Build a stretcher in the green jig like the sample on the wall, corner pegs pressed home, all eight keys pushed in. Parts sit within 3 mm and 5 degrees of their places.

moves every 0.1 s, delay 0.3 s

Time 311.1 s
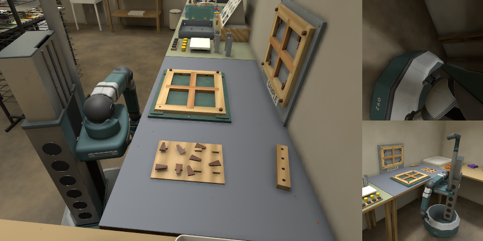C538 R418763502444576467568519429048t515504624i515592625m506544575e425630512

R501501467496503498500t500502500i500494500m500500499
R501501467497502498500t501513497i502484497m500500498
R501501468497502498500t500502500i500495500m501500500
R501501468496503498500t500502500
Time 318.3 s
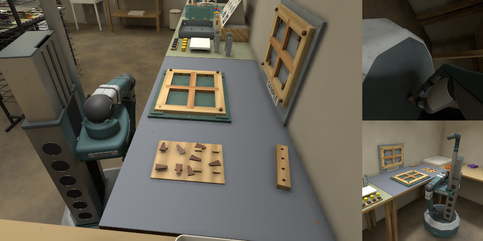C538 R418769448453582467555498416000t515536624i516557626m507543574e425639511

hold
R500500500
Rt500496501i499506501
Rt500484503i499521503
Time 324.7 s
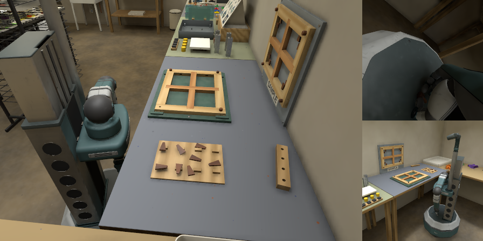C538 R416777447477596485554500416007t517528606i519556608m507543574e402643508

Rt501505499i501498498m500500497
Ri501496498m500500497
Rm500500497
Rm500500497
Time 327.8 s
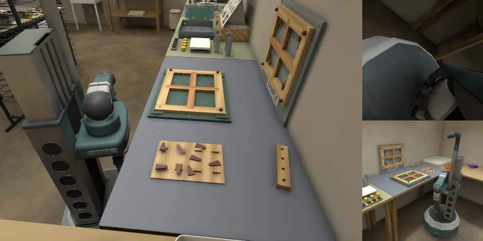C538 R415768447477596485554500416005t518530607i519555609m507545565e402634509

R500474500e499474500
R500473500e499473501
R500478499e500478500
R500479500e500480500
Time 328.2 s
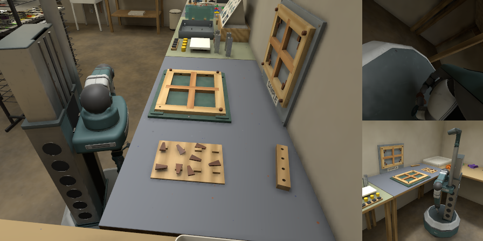C538 R415757447477596485554500416005t518530607i519555609m507545565e402624509

R500481500e500481500
R500482500e500482500
R500482500e500482500
R500482500e500482500
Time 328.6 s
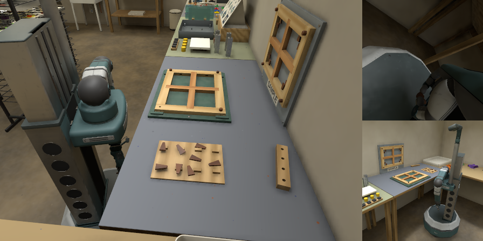C538 R416748447477596485554500416005t518530607i519555609m507545565e402615509

R500482500e499482500
R500483500e499483500
R500484500e500484500
R500485500e500484500
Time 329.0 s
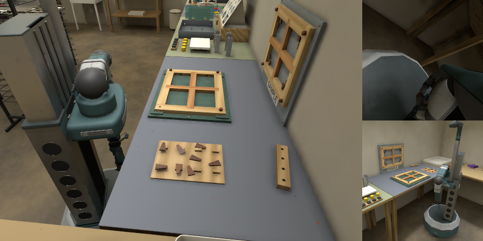C538 R416740447477596485554500416005t518530607i519555609m507545565e402607509

R500483500e500483500
R500483500e499482500
R500483500e499484499
R500481500e500481500
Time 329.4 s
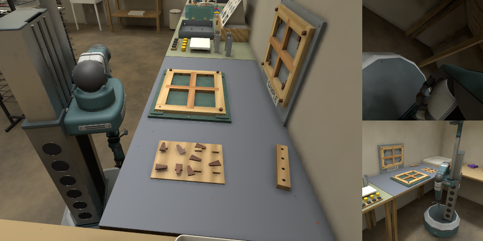C538 R416733447477596485554500416005t518530607i519555609m507545565e402600509

R500481500e500481500
R500481500e500481500
R500480500e499480500
R500481499e499481500
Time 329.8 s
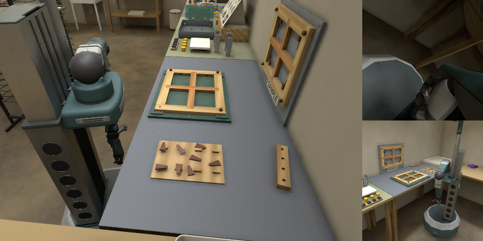C538 R415725447477596485554500416005t518530607i519555609m507545565e402592509

R500483499e500483500
R500483500e500483500
R500483501t500501499i501494496e500482500
R500482500e500482500
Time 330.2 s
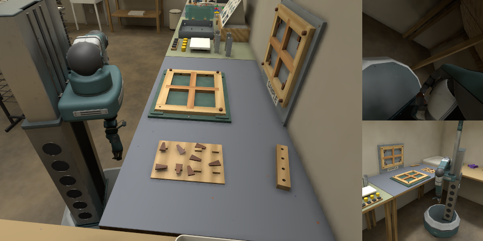C538 R416718447477596485554500416005t518530607i519555609m507545565e402584509

R500482500e500482500
R500482500e499482500
R500483500e499483500
R500484499e500484500
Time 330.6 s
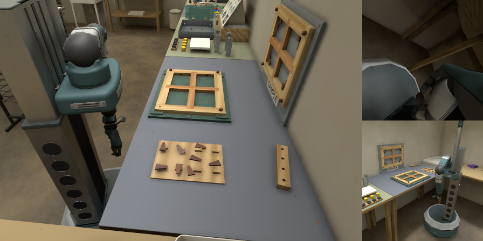C538 R416710447477596485554500416005t518529607i519555608m507545565e402577509

R500483500e500483500
R500484500e500483500
R500482500e500482500
R500481500e499481500
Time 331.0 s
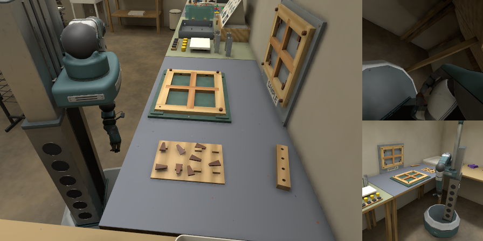C538 R416703447477596485554500416005t518529607i519555608m507545565e402569509

R500482500e499482500
R500485500e500485500
R500485500e500485500
R500485500e500484500
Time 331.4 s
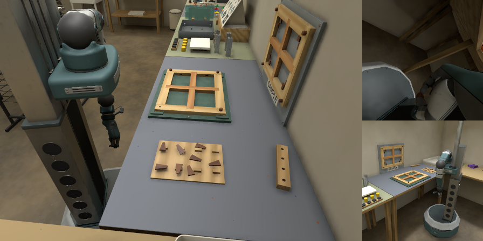C538 R415695447477596485554500416005t518529607i519555608m507545565e402562509

R500483500e500483499
R500479499e499479500
R500480499e499480500
R500482500e500482500
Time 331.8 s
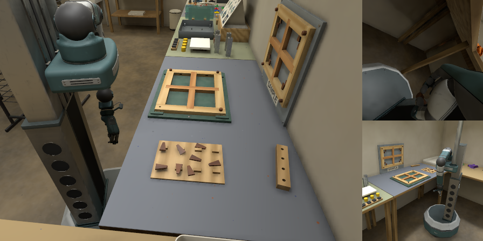C538 R415689447477596485554500416005t518529607i519555608m507545565e402557509

R500482500e500482500
R500482500e500482500
R500483500e500483500
R500485500e500485499
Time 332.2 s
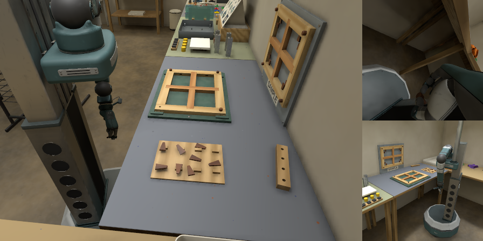C538 R416680447477596485554500416005t518529607i519555608m507545565e402547509

R500488500e500487499
R500491500
R500495499t499503498i500495497e499495500
hold
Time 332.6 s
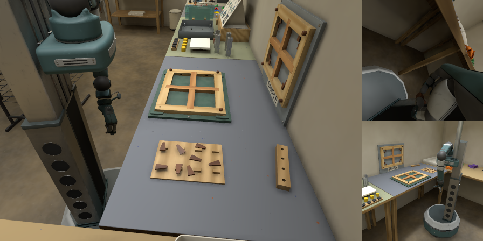C538 R415674447477596485554500416005t518529607i519555608m507545565e402541509

R500499500
hold
hold
R497495515501502500500
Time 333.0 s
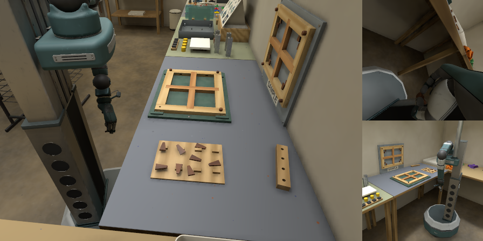C538 R416673447477596485554500416005t518530608i519555608m507545565e402539509

R495490530502503500500
R494487540502503500500
R493486542502502501500
R493486543502502501500
R494486544503502500500
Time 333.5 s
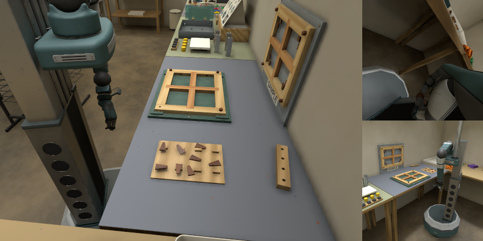C538 R414670455477596487551501414005t518530608i519555608m507545565e404532510

R495483543503502501500
R496480542504501501500
R498475540504502502500
R501470538505502502500
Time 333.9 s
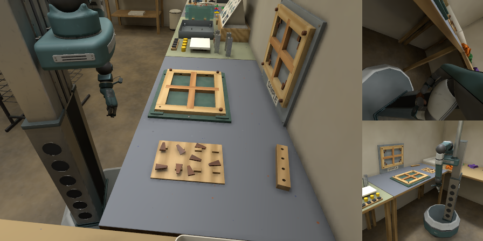C538 R412664474476597492549505413005t518530608i519555608m507545565e407522511

R504465534506501503500
R506462531507501503500
R507460529507501503500
R508460528508500503500
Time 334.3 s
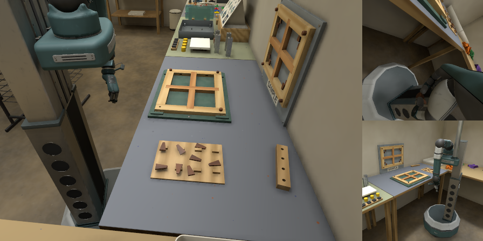C538 R412652491473596499546512412005t518530608i519555608m507545565e411507509

R511460528508500503500i501496498
R515460526508500504500
R523462522509500504500
R532467516510500504500
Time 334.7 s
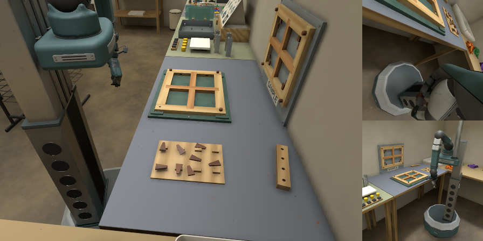C538 R416635504469594510545524414005t518530608i519555608m507545565e418489504

R541476506509500504500
R547483498508501504500
R550490493508502503500
R550495490508502502500
